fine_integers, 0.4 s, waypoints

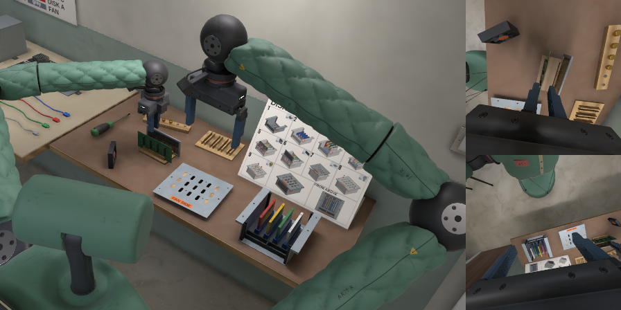R 425 2 484, 0 0 -100, 0 100 0, 110. L 729 430 129, 0 0 -100, 100 4 0, 18. Base. Camera -243 -411 1034, 70 37 -61, 55 -82 13
42466,217,48391,-4,-31395,36,11000,72873,43002,12921,21767,22626,41,1819,0,0,0

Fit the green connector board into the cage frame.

42516,219,48369,-4,-31392,30,11000,72756,42215,7676,21924,22532,11,2219,-3,-3,1
